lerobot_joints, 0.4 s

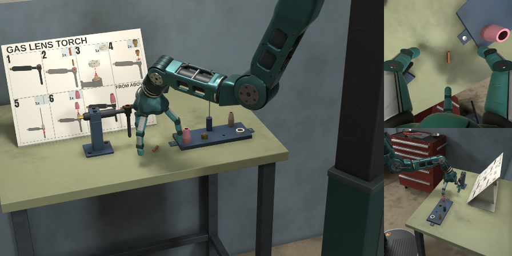R joints -15 15 81 -18 -60 -152, 525 87 901, 0 0 -100, -99 16 0, 128, tips 0 -71 153, 63 36 153, -63 36 153. Torso joints 823. Base. Camera -682 1144 1771, 62 -63 -46, -72 -70 -2
{"j1.pos": -14.7, "j2.pos": 15.5, "j3.pos": 80.9, "j4.pos": -17.6, "j5.pos": -60.2, "j6.pos": -152.0, "grip.pos": 86, "thumb_x.pos": 0.0, "thumb_y.pos": -70.5, "thumb_z.pos": 152.9, "index_x.pos": 63.1, "index_y.pos": 36.4, "index_z.pos": 152.9, "middle_x.pos": -63.1, "middle_y.pos": 36.4, "middle_z.pos": 152.9, "t1.pos": 822.7, "forward.pos": 0.0, "left.pos": 0.0, "turn_left.pos": 0.0}

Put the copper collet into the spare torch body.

{"j1.pos": -14.6, "j2.pos": 15.4, "j3.pos": 79.9, "j4.pos": -17.4, "j5.pos": -59.1, "j6.pos": -152.3, "grip.pos": 68, "thumb_x.pos": 0.0, "thumb_y.pos": -62.2, "thumb_z.pos": 152.6, "index_x.pos": 47.3, "index_y.pos": 27.7, "index_z.pos": 152.3, "middle_x.pos": -47.3, "middle_y.pos": 27.7, "middle_z.pos": 152.3, "t1.pos": 822.7, "forward.pos": -0.1, "left.pos": 0.0, "turn_left.pos": 0.0}
